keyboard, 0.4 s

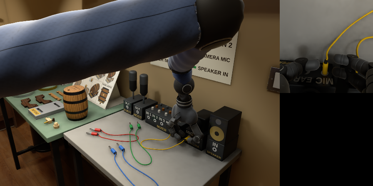R 191 557 842, 10 99 11, -70 0 71, 26, tips 0 -25 159, 15 24 160, -15 23 160. Camera 595, 0 37 93, 100 0 0

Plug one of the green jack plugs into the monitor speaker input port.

> a8 r16 s6
